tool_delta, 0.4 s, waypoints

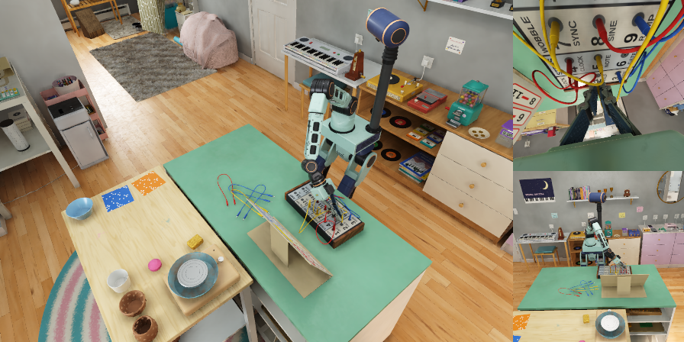R 314 1240 984, 48 75 -46, 70 0 72, 7. Base. Camera 1342, -4 68 73, 100 6 0

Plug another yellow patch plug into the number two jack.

R500504501500500500493 B500500500
